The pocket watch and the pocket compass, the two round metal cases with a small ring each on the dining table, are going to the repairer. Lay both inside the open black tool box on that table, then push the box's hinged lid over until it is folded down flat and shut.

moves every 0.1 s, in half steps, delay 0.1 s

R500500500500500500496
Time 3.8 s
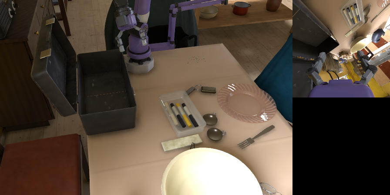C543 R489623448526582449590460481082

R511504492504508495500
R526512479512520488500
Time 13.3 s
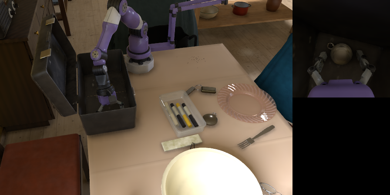C543 R468685416520591465412500452079

R499452502500498500500
R501426503499492502500
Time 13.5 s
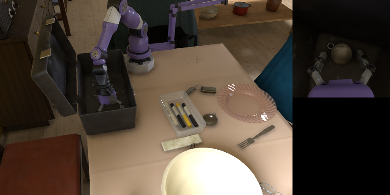C543 R468683416520591465412500452079

R506408501501482503500
R515404501502474505500
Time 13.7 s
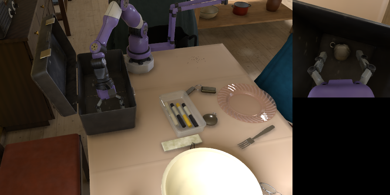C543 R468675416520591465414499449079

R527408499502470505500
R545422499502466505500
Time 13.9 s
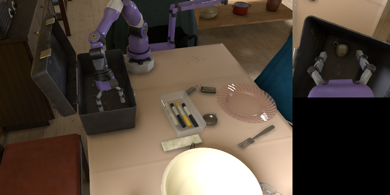C543 R470664416521592467419498442079

R561444498501464507500
R579468498502464505500
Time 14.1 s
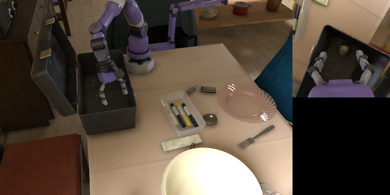C543 R474655416523593471427497432079

R592488497504464506500
R598502498502464505500
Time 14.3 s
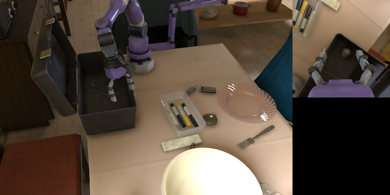C543 R483651416524594475437495422079

R602512500503466504500
R602518500503468504500
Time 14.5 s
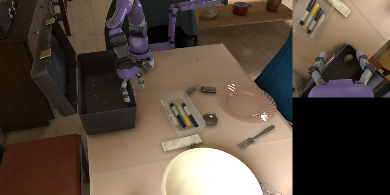C543 R494651415525595479448494415079

R601520502500468504500
R600522503500468504500
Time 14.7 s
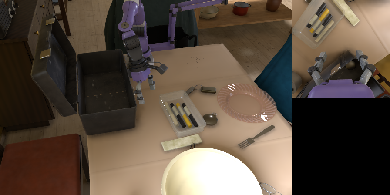C543 R508653415525595484462494408079

R602526504501468503500
R602528504501468503500
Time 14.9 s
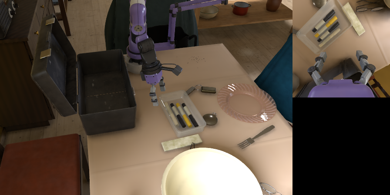C543 R519656416525596487474494404079

R599528505501468503500
R599528505501470503500
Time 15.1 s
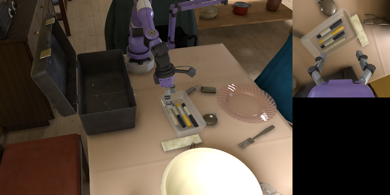C543 R528658416524596490483494402079

R598530504500472500500
R591530504503474499500
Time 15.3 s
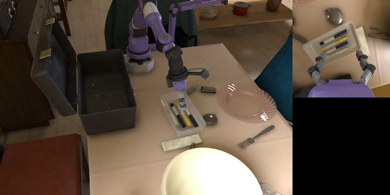C543 R539661417524597494495495400079

R583530502504478497500
R567528499504486495500
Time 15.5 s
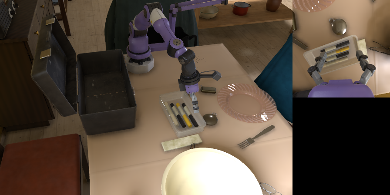C543 R549665417524597497505496400079

R547524498505492494500
R536520499505496494500
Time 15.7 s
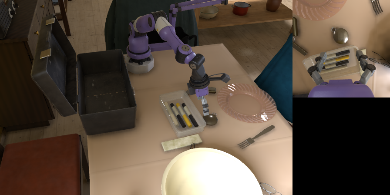C543 R558668417525597501511498401079

R525518499503498493500
R512512499502498496500
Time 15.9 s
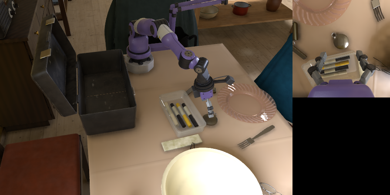C543 R561670417527596503512499401079

hold
hold
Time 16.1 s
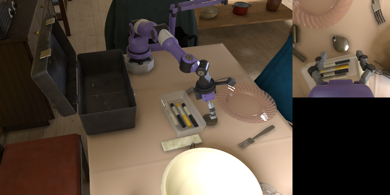C543 R562671417528596503513500401079

hold
hold
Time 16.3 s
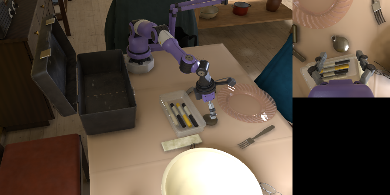C543 R562671417528596504513500401079

R508524502
R514548502
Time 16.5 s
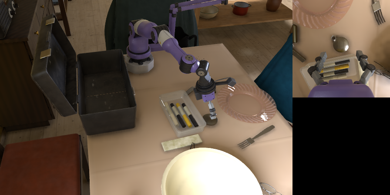C543 R562672417528596503513500401079

R513554502
R511546501
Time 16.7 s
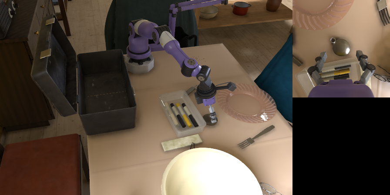C543 R564680417528596504513500401079

R511536501
R508528502
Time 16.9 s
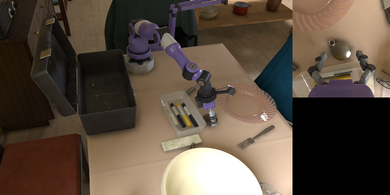C543 R565684418528596504513500401079

R504514500
R500504500
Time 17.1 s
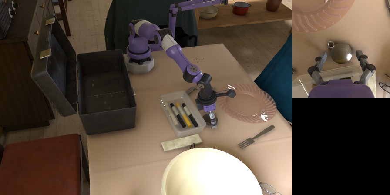C543 R566686418528596504513500401079

R500500500
hold
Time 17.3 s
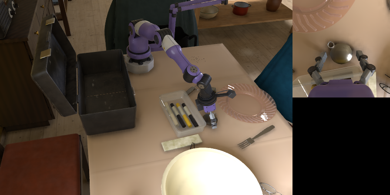C543 R566686418528596504513500401079

R500500500500500500469
R500500500
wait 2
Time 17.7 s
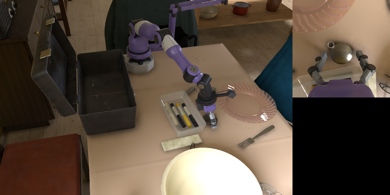C543 R566686418528596504513500401079

hold
hold
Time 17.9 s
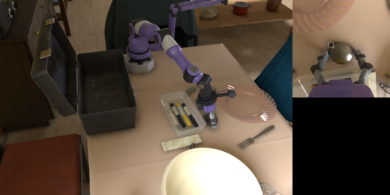C543 R566686418528596504513500401063

hold
hold
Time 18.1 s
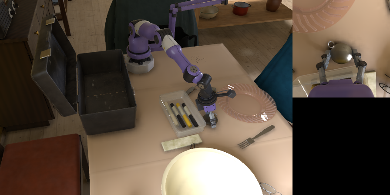C543 R566686418528596504513500401057

R500496500
R499472502500502500500
R496444505501506498500
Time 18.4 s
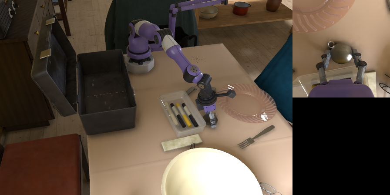C543 R566686418528596504513500401057

R480424510503516499500
R458416513503526499500
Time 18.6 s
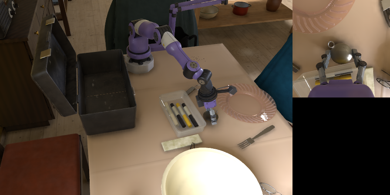C543 R565679418529596503511500401057

R434426513504532500500
R417442511504536500500
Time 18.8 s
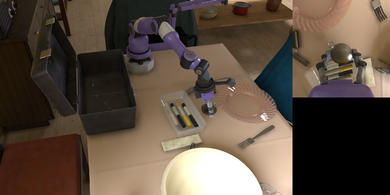C543 R559668420530595500498501400057

R404454510504536502500
R400460510504536502500
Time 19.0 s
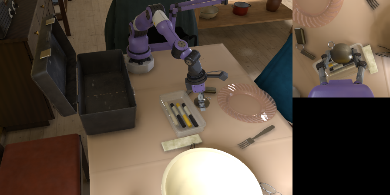C543 R549662421530595497484502401057

R397466511504536502500
R397470511501536503500
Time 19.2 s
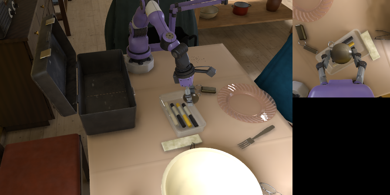C543 R538658422530595494470503404057

R396474513501536503500
R396476515501536503500
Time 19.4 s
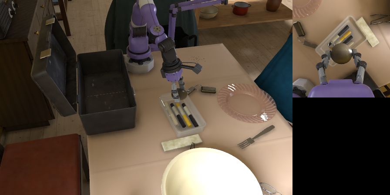C543 R530655423529595491461503408057

R396478515501536503500
R395480516499536502500
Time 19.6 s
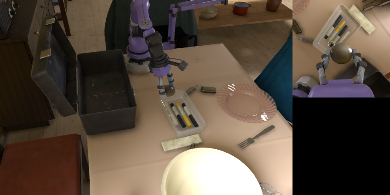C543 R518653425527595487448503414057

R395484516499536502500
R396488519499538502500
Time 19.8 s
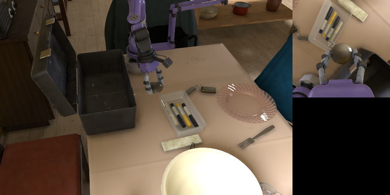C543 R507650427525595483437502422057

R399494521499538502500
R401500522499536502500
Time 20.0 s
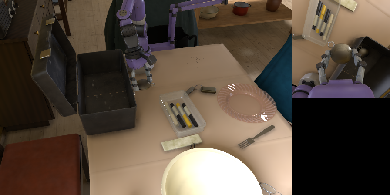C543 R495649429522595479427502432057

R407510524499536502500
R413522525499538502500
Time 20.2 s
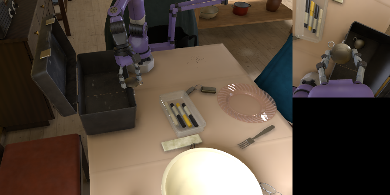C543 R484649431519595475418502443057

R422540529501538503500
R433556530501538503500
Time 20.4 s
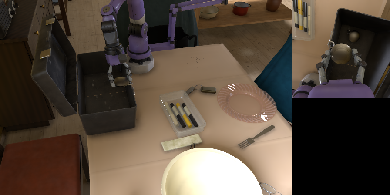C543 R475651434515595472411501455057

R445572531501536503500
R454580531501532503500
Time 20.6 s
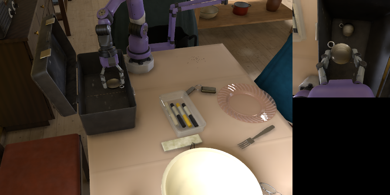C543 R467657437511595470405501469057

R466578526501526503500
R477572520501520503500
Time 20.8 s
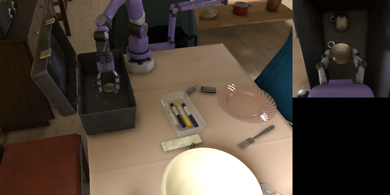C543 R461668442506595469401501483057

R485564513501514503500
R492552507500508500500
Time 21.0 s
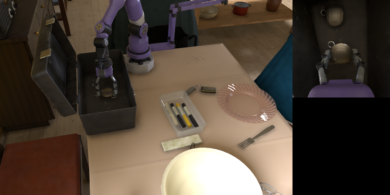C543 R459674443504595469401500488057

R496540503500504500500
R500530500
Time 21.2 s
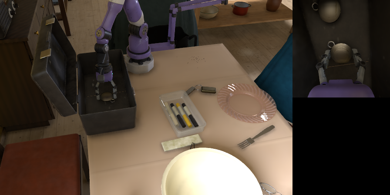C543 R458680444503595469400500491057

R500516500
R500504500
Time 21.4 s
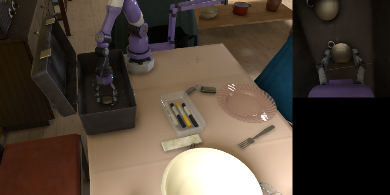C543 R458684444503595469400500492057

hold
hold
R500500500500500500513
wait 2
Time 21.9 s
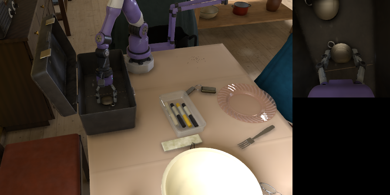C543 R458685444503595469400500492057

hold
hold
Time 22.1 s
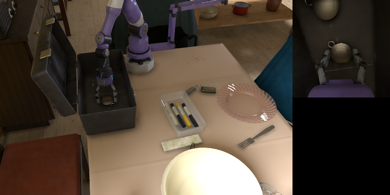C543 R458685444502595469400500492065

hold
R500484500
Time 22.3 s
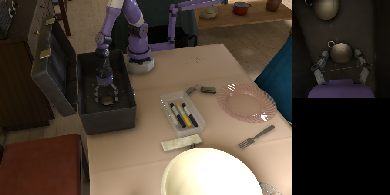C543 R458685444503595469400500492071

R497454501499502502500
R492428498494508504500
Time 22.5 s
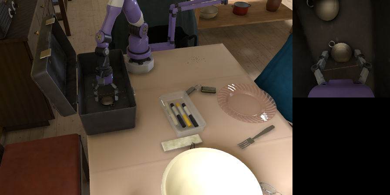C543 R458682444502595469400500492071

R485414490490516506500
R478410485488524507500
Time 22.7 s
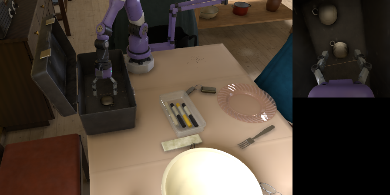C543 R457673444499594466400498497071

R473412483484528510500
R471416482483528512500
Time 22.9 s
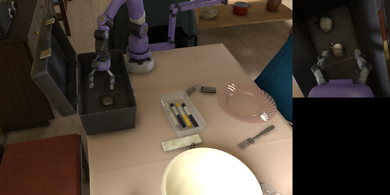C543 R454662442492592462400494507071

R473420483482528509500
R473420483482528509500
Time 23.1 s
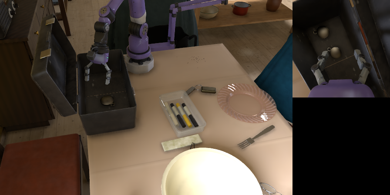C543 R451653440484589457402491518071

R473422483481528511500
R473424483481528511500
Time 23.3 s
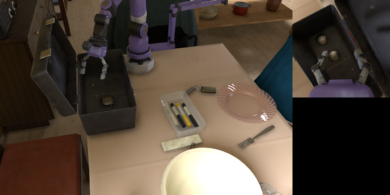C543 R448644438476585453405489529071

R472424484482528509500
R471424486482528509500
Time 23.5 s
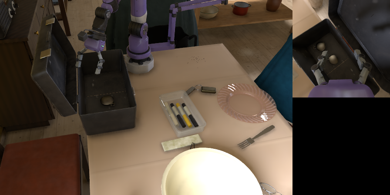C543 R445636436468581451409488540071

R471426486481528511500
R471426486480528510500
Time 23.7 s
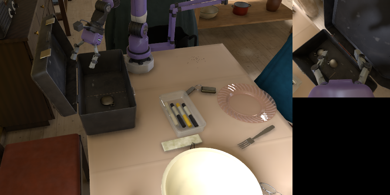C543 R442627435459576449414488550071

R470428488480528508500
R477446491486522507500
